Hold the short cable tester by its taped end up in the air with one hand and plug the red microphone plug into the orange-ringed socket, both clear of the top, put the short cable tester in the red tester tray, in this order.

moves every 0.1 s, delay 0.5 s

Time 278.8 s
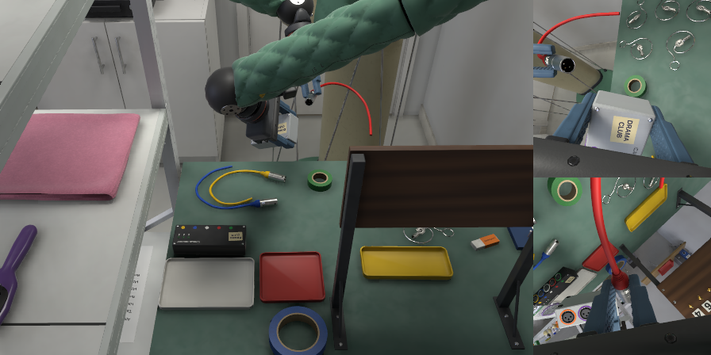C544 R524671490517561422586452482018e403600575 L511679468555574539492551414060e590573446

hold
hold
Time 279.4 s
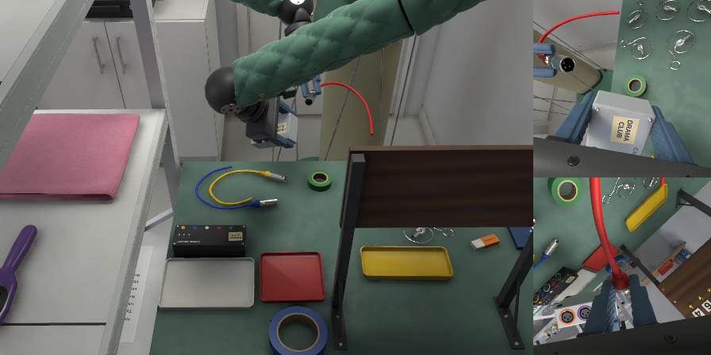C544 R524671490517561422586452482018e403600575 L511679468555574539492551414060e590573446

R491493514507488513500e509445511 L518482507489496493500
R490494515508486516500e517435510 L521479509488495491500
R491494513508486518500e525434507 L523479509487495491500
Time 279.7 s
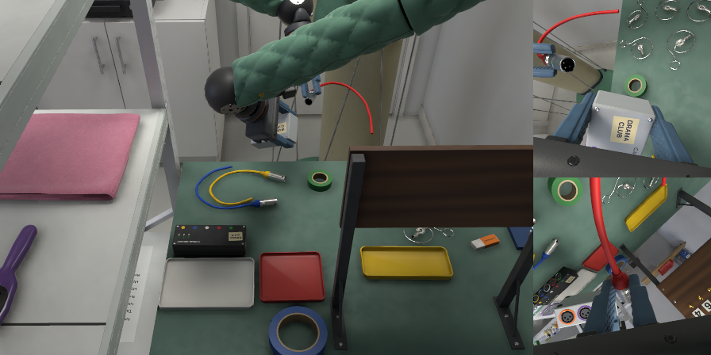C544 R524671490517561422586452482018e403600575 L511679468555574539492551414060e590573446

R491497510508487519500 L523480508486495491500
R492498507507487520500 L522480507486494491500
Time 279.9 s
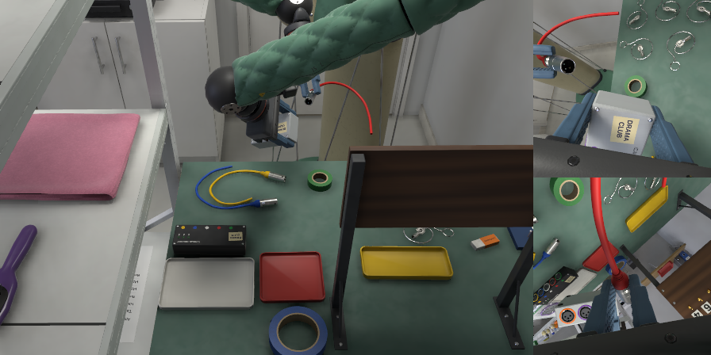C544 R523671491518562424587454483018e403597575 L512678468556574538493549413060e591572446

R494499504506488520500 L521480507487494491500
R495500502505490519500 L520481508488495491500
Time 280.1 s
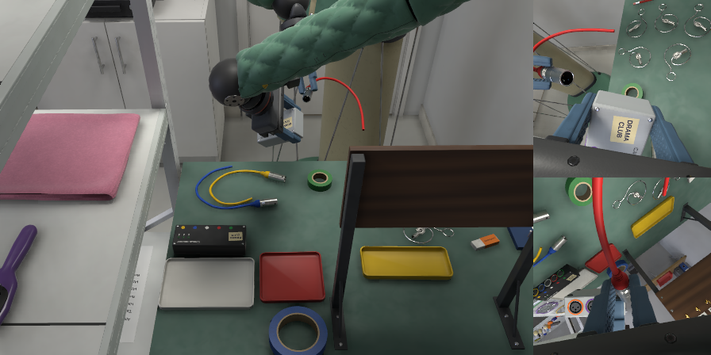C544 R521670493518567428592463489018e404586578 L515675469558574534498543410060e593568448

R497501501504492517500 L517483508489496492500
R498500498502494513500 L512486506492497494500
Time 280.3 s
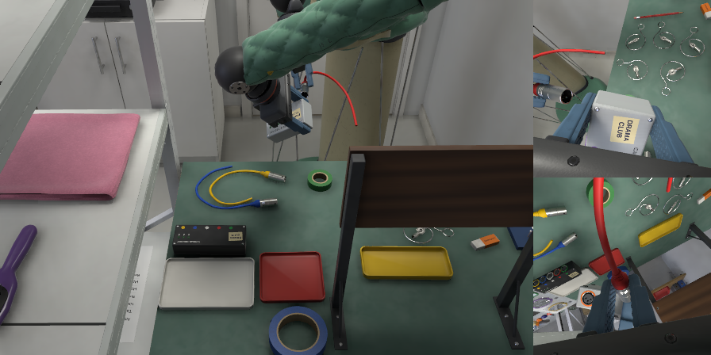C544 R519669496516573434597475497018e409572580 L520671471562573529504534406060e594564450

R500500496501496509500 L508489505495498496500
R501500495 L504494503497499498500
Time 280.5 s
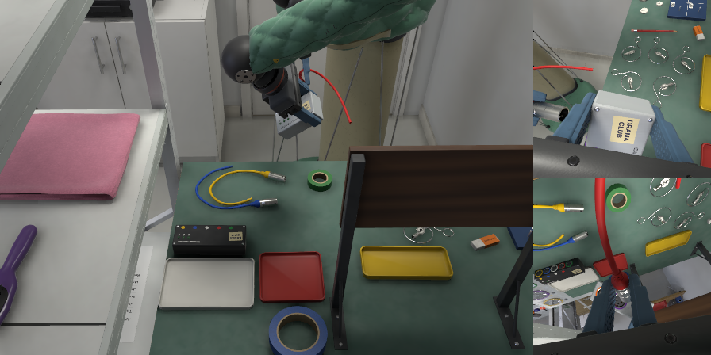C544 R518669497512578439599489505018e416560580 L525667472565572524510524403060e596559453

R501499495500499502500
R501498497 L500498502
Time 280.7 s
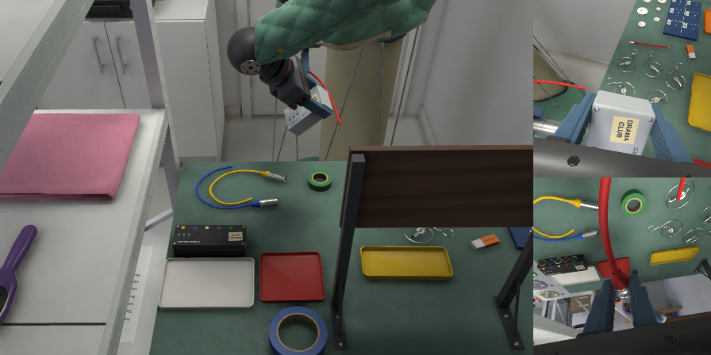C544 R517669497505582442599503513018e425551579 L530663474569569520515514402060e597555456

R501498499
hold
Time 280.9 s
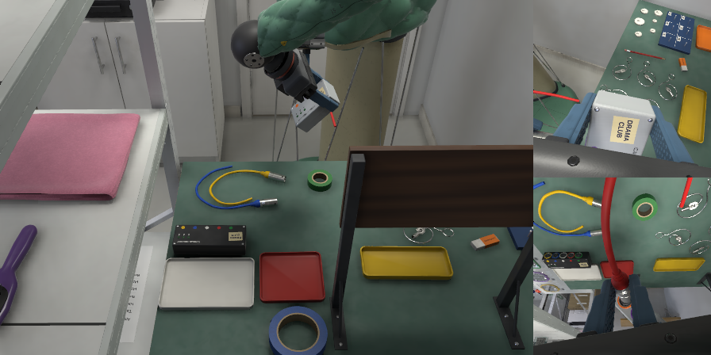C544 R516670496499583444598513518018e431546578 L532661475572567518518507402060e597551458

hold
hold
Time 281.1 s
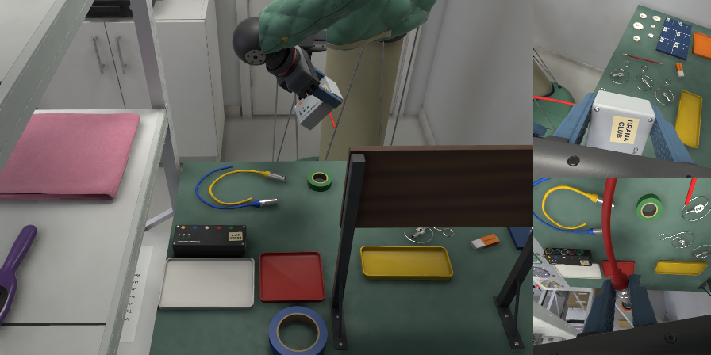C544 R516670495497583444597516519018e434545577 L534660475573566517519504402060e597550458

R500499501
R500499501
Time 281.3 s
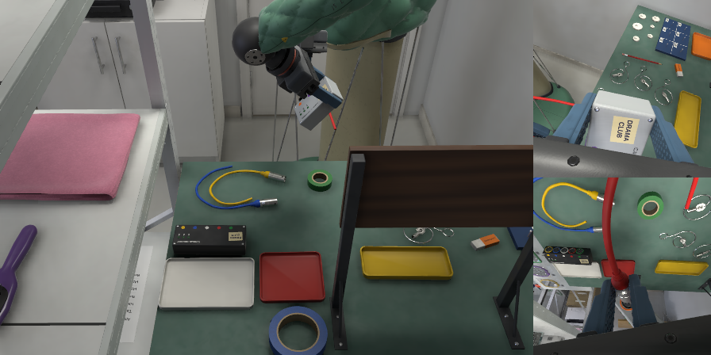C544 R516670494497583444596517520018e435544576 L533660475573566517519504402060e596550458

L500498501
hold
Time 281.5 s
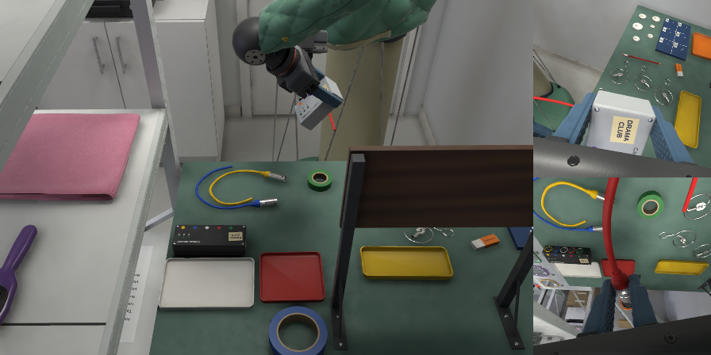C544 R516670494497583444596517520018e435545576 L534660475573566517519504402060e597550458

L501498501
hold
